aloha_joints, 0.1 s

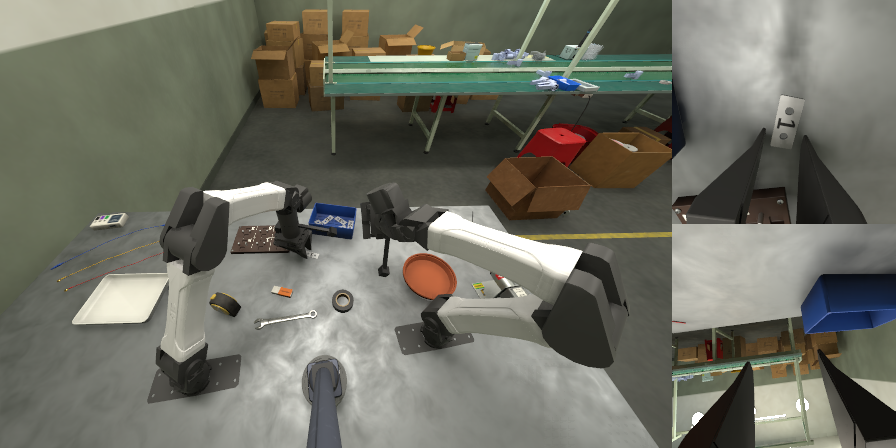R joints 31 -28 137 25 117 21, 338 -208 126, 79 -6 -62, 5 100 -3, 61. L joints 36 35 84 61 89 100, 373 12 12, -1 -1 -100, -89 45 1, 34. Camera -82 -13 644, 66 -11 -74, -16 -99 0
[0.636, 0.613, 1.459, 1.072, 1.554, 1.744, 0.46, 0.536, -0.497, 2.391, 0.437, 2.039, 0.362, 0.81]

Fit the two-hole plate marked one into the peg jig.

[0.635, 0.613, 1.460, 1.066, 1.552, 1.745, 0.12, 0.536, -0.497, 2.391, 0.437, 2.039, 0.362, 0.81]
